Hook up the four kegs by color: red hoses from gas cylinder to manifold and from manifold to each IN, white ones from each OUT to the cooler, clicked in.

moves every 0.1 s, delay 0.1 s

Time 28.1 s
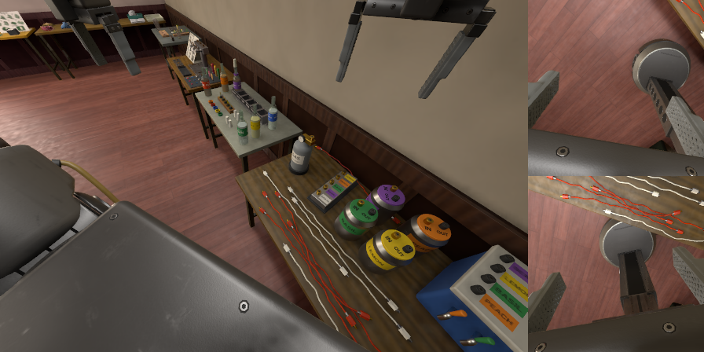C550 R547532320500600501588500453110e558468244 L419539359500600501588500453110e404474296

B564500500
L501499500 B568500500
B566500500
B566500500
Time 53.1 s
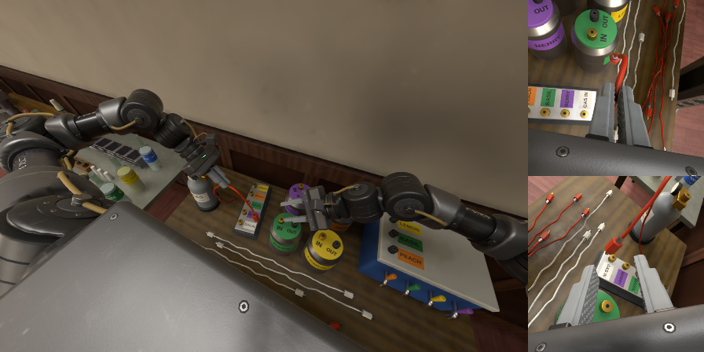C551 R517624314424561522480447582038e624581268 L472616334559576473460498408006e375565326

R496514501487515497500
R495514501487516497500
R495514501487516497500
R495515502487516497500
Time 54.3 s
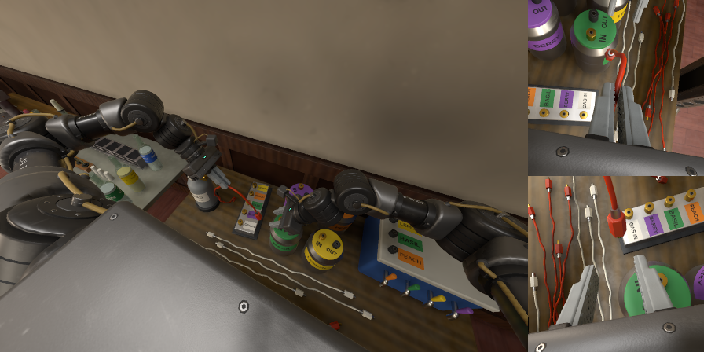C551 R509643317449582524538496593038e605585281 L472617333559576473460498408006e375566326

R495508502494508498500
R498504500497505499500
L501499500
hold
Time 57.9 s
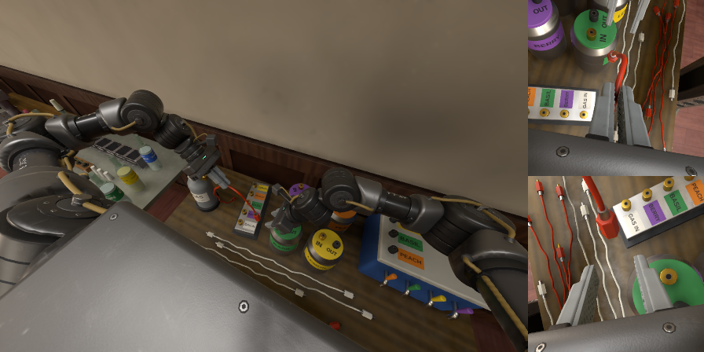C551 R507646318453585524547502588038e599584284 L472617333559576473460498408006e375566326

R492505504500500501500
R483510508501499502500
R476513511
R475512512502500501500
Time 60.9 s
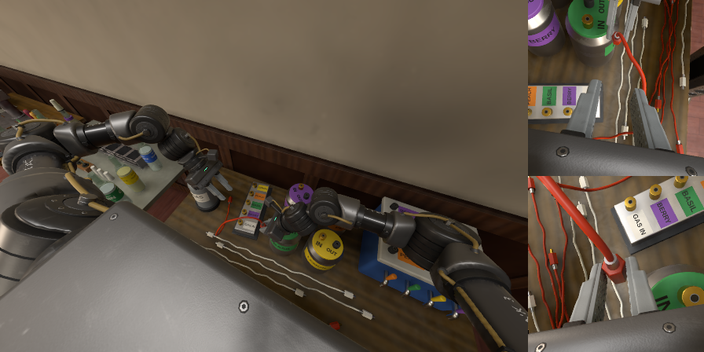C551 R502662318451584525547501588021e594596281 L469627333556579475452506412031e375568325

R517494492 L479516519516512503500
R515495494 L484524519516512504500
R512496495 L488528521517512505500
R508498497 L492530521517512505500
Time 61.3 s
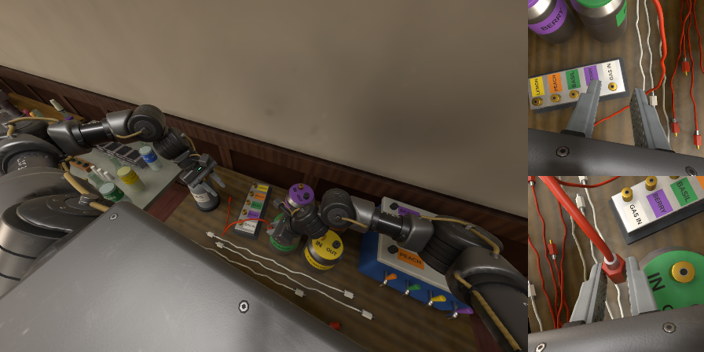C550 R508660315451584525547501588021e600595278 L461634341548586485438522425031e373566323

R506498498 L494532522516511505500
L496534522516511506500
L498535523516511507500
L500535524516511507500
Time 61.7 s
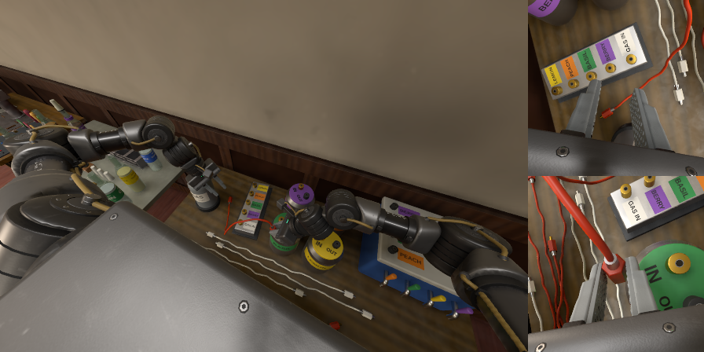C550 R510659314451584525547501588021e603595277 L459647349541591497425532442031e376572325

L502536524516511507500
L503535524516511508500
R500500499 L504535524516511508500
L505535524516511508500
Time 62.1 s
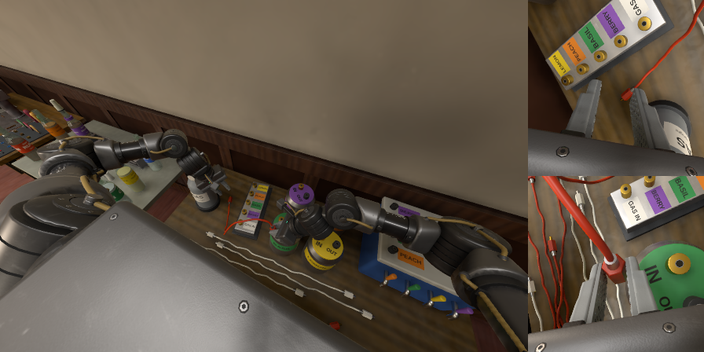C551 R510659314451584525547501588021e603595277 L460661359532594511414534461031e382582327

L505535523516511509500
L505534523516511509500e516522502
L505535523516511510500e516522501
L504536524516510510500
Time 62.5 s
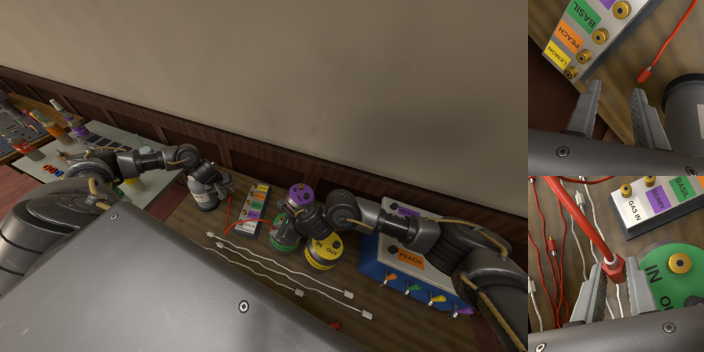C550 R510659314451584525547501588021e603595277 L461675368524593527406529482031e388591328

L503538523515510510500
L500539522515510510500
L497543520515510510500
L492547518514509510500
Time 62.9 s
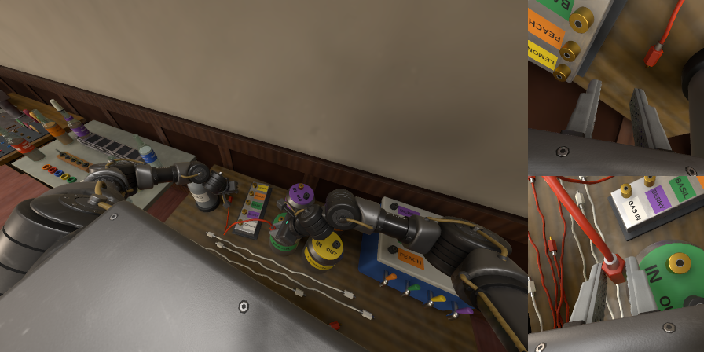C551 R510659314451584525547501588021e603595277 L462690377516589542401517501031e394601327

L489550515513508510500
L491541511511506507500
L495528506508504504500
L498514503
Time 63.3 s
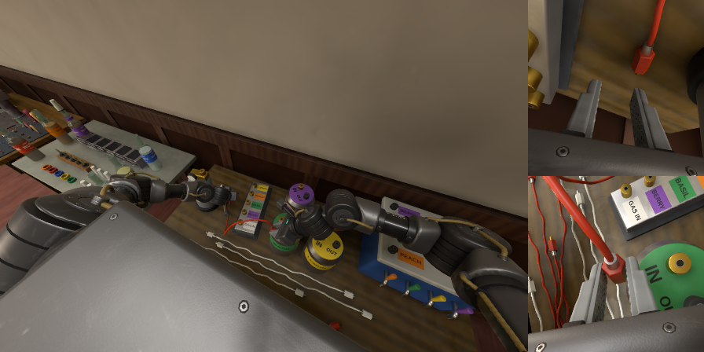C551 R510659314451584525547501588021e603595277 L459708383510583554401504513031e401611324

hold
hold
hold
hold
L496502502502495501500
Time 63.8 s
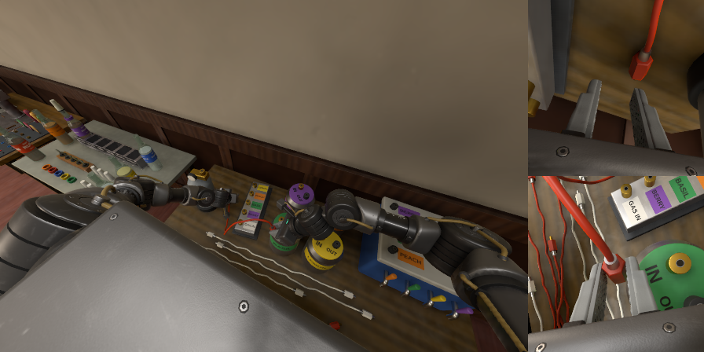C550 R510659314451584525547501588021e603595277 L458710383510582556401503514031e403613323

L491505504504490501500
L488508504505487502500
L487510505506486502500
L491517504504489501500
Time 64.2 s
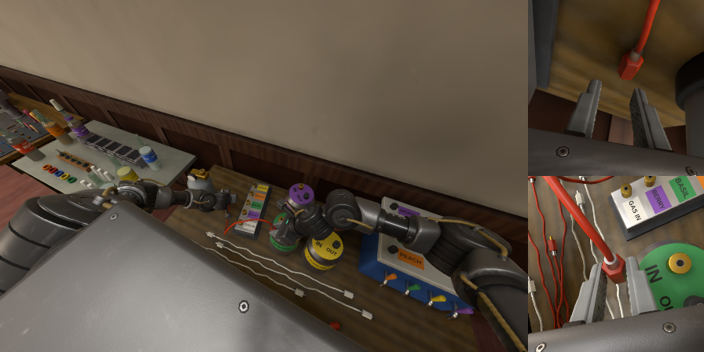C550 R510659314451584525547501588021e603595277 L455712385501579561400501501031e404615322

L495522502503494501500
L498520501
L500514500
L500506500500499500500
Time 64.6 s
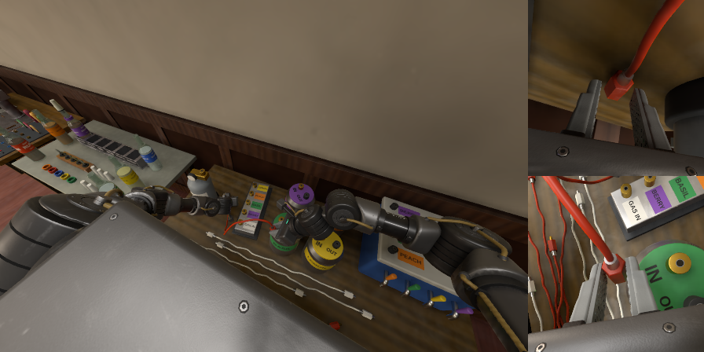C551 R510659314451584525547501588021e603595277 L453720386495577564400500493031e411621319

hold
L499500500500500500500
L500500500500500500469
hold
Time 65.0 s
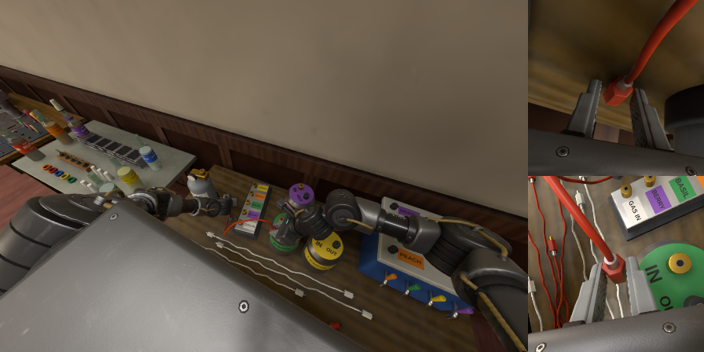C550 R510659314451584525547501588021e603595277 L453721386495577563400500492031e412622319

L500499500500500500500
hold
hold
hold
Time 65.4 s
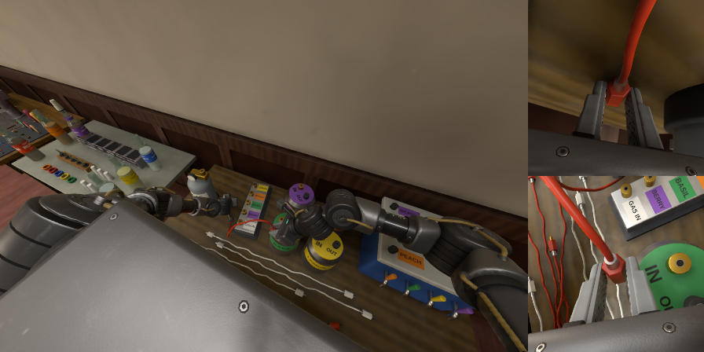C551 R510659314451584525547501588021e603595277 L453721386495577563400500492021e412622319

hold
hold
R502498504500501501500 L503494496499498497500
R505496508501503501500 L506487492498495493500
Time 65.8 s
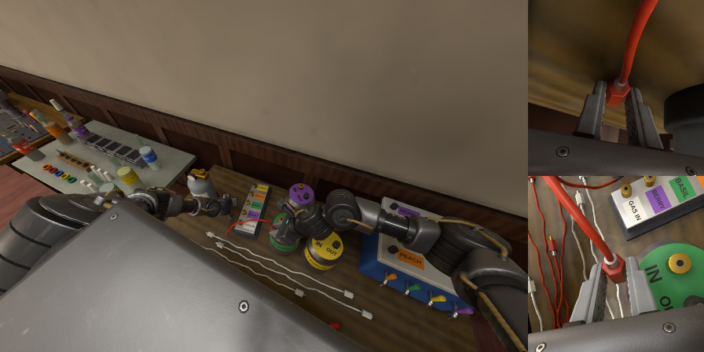C551 R510659314451584525547501588021e603595277 L453721386495577563400500492021e412622319

R508493514502505501500 L510478487497492489500
R510491518503507502500 L513472483496490486500
R511490521503508502500 L514469479495488484500
R512491520503508503500 L514471477495488484500
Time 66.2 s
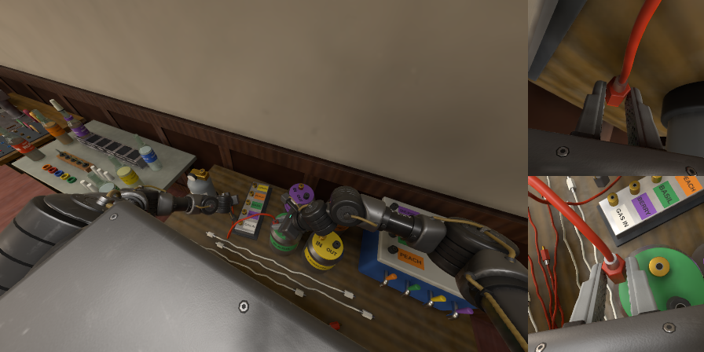C551 R514657320452582530553500585021e604594276 L457712380500580560403515480021e405619318

R512491521503508502500 L514475476495488484500
R512492520503507502500e507496498 L513479477494489484500
R511491520503507502500e506495499 L510482478493489484500
R511492520503507502500e506496498 L508484480493489484500
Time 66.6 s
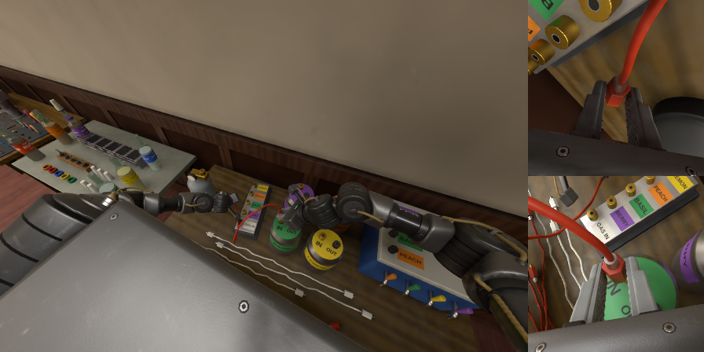C550 R518653328453579539562498579021e607593275 L462702371509584554413533463021e397617314

R511492519502508502500 L506486482493489484500
R512492519502508502500 L505487484492489484500
R512492519503507502500 L504488486491489485500e488492497
R512493519503507502500 L504488487491489485500e489491499
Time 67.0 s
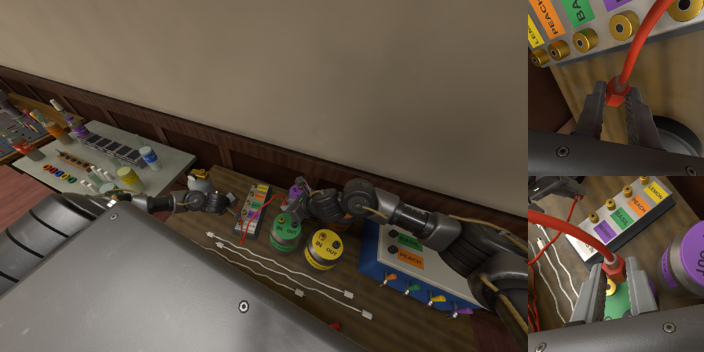C550 R523650336455577546569498572021e609592275 L464697364520586547429546447021e391615310

R512493520503507502500 L504489489491489485500
R512493519502507502500 L504489490491489485500
R511493519503507502500 L504489492490489486500
R512493519503507502500 L504489492490490486500
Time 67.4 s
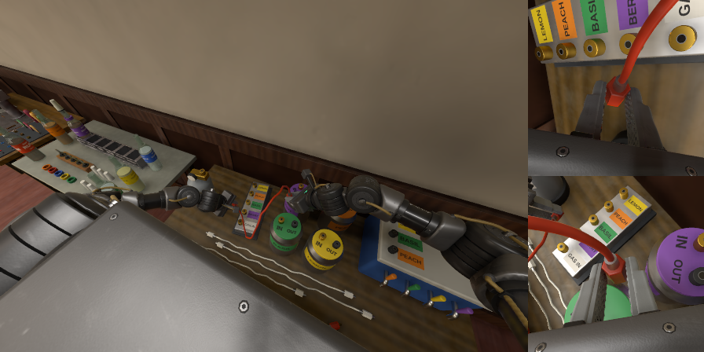C551 R527648344458574552576497565021e610592274 L466692359531586540448551431021e387611309

R512494518503507502500 L505489495490490486500
R512494519502507502500 L505490496489489485500
R511495518502507502500 L506490497489489486500
R511495519502507502500e500497502 L506490497489489486500
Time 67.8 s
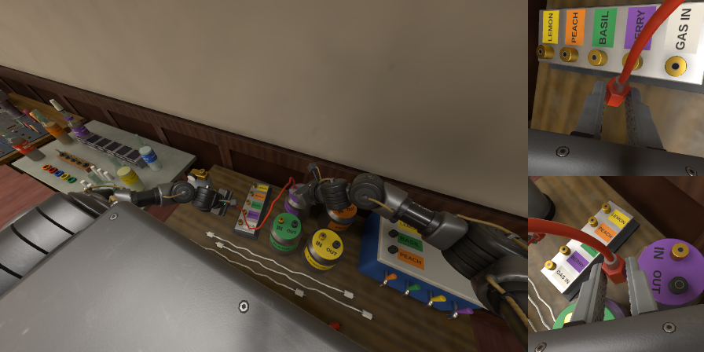C550 R532645351461571559582497558021e611592274 L468688357542584533469548418021e384608309

R512496518502507502500 L507491498489490486500
R512496518502506502500 L507492499489490486500
R512497518502507502500 L507493501488490487500
R511498518502507502500 L507494500488490487500
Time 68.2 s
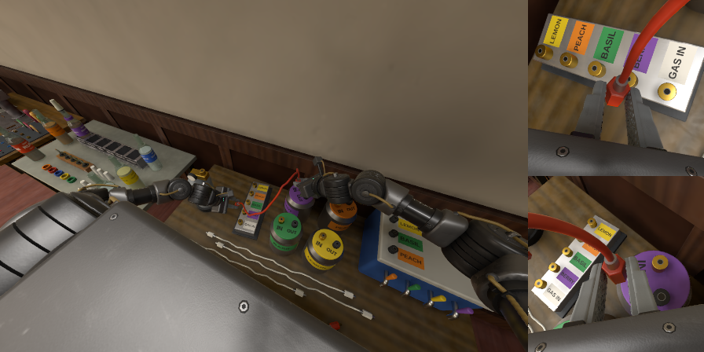C551 R537644359465568564587498550021e611591274 L470685357553580528490539408021e382607308

R511500517502507501500 L508495501488490486500
R512502517502506501500 L508498501489490486500
R512506516502506501500 L508501503489489487500
R512510516502507502500 L507506503488489487500
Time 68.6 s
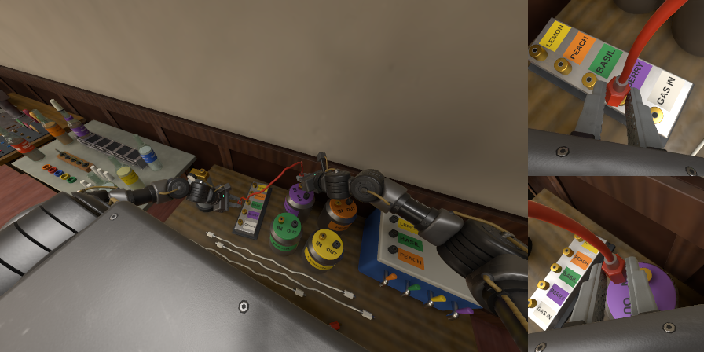C551 R541644366469566569591499542021e609592274 L473683357564573523509523403021e382608307

R510518515502507502500 L508514503488489487500
R509525514502506501500e489512499 L507522502489490488500
R506528509501505501500e489512499 L505525501492492492500
R504524505 L502522501495494495500
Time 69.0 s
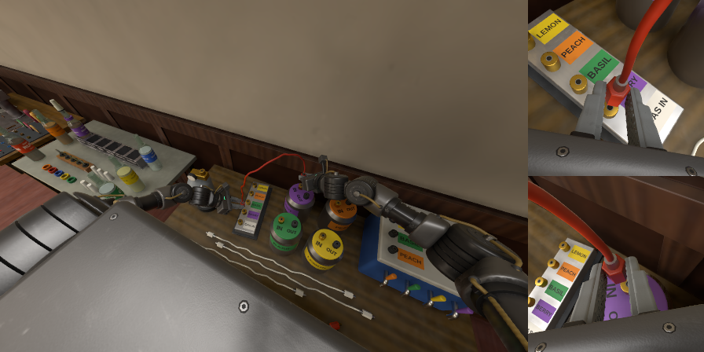C551 R545652372474564572594500534021e606597274 L476690358573565522525505403021e386614304

R502516501500502500500 L501514500
hold
hold
hold
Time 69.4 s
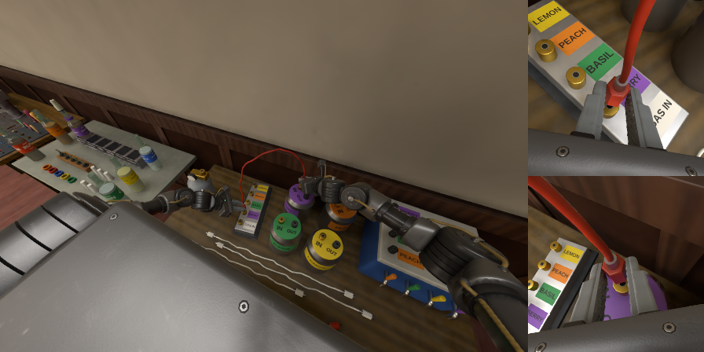C551 R546657373476564573595500531021e603600274 L477695359573564523529501404021e389618302

hold
R500504499 L499505500500499499500
R501509499499500500500 L499509500
R500512499 L499512500
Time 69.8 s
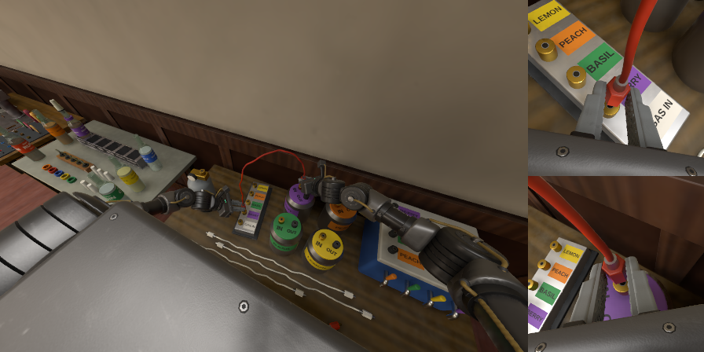C551 R546658372476564573595500531021e603600273 L476696359574563523530501404021e390619302

R500512499 L500511501
R500514499 L500514500499500500500
R501516500499500500500 L500515500499500501500
R500519499497500499500 L499517500499500503500
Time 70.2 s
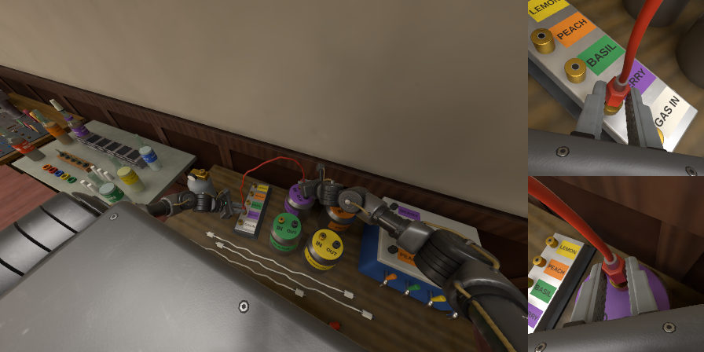C550 R546663373476564573595500531021e602602273 L476700359574563523530500404021e392621302

R500523499495500498500 L499517499499500504500
R500522498 L499516500
R500518498
hold
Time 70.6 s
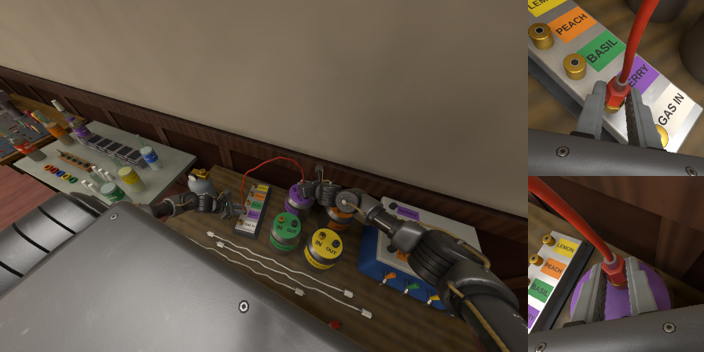C550 R546665374477565573595500531021e599604276 L477703361574563524530501405021e395623304

hold
R500517498 L499512500
R500509499498499500500 L499506500498500502500
R500501499500499500500e506497499 L499501500499500501500
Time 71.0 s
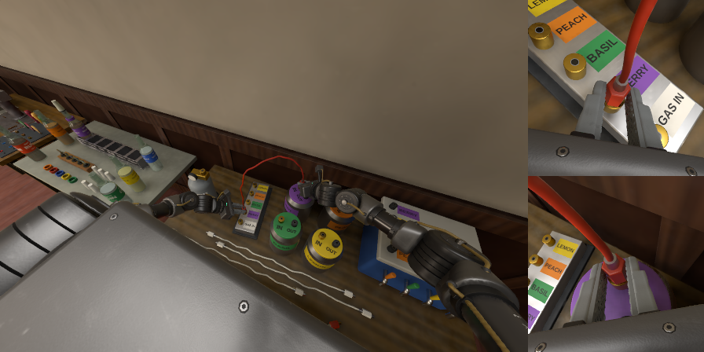C550 R546665374477564573595500531021e599604275 L476703361574563524530501404021e395623304

R500498499e506496500 L500498500499500500500
R500496499 L500497500
L500496500
hold
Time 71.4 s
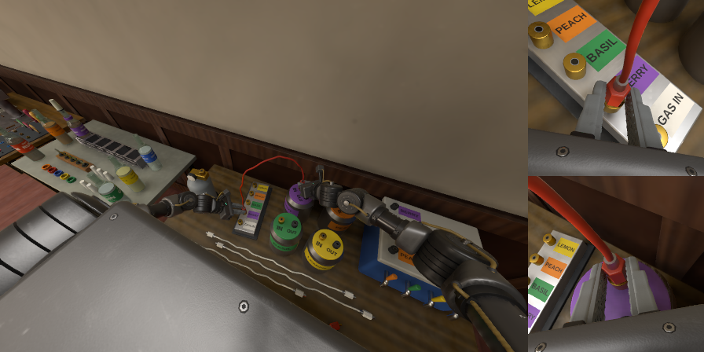C551 R546664372476565572595500532021e601602273 L476702358574564523529500404021e393622301

hold
R500499498 L500499499500500500500
hold
hold
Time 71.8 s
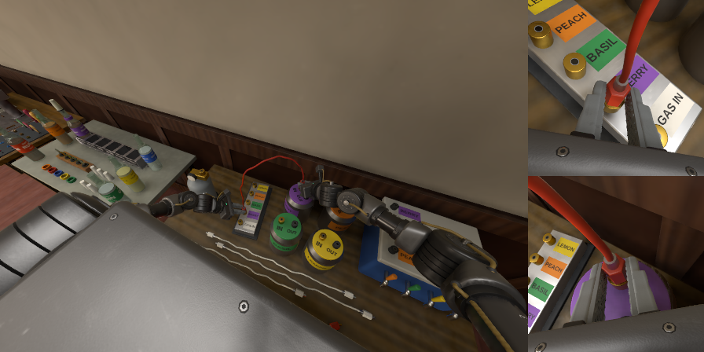C551 R546665372476565572595500531021e601602273 L476702359573564522529499404021e393622302

hold
R500499499
hold
hold
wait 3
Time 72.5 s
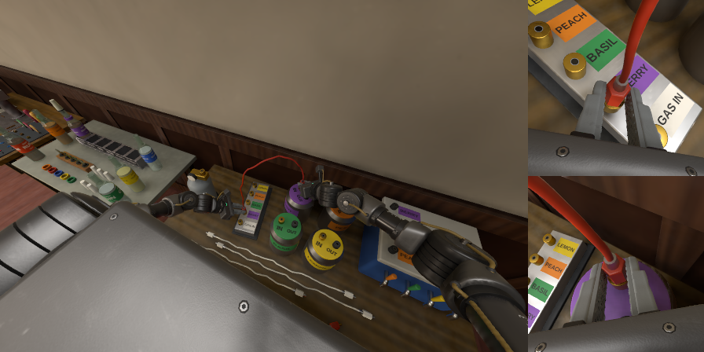C551 R546665372476565572595500531021e601603273 L476702359573564522530500404021e393622302

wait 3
R500499499500500500510 L500499499500500500510
hold
R500500499
hold
L500501500
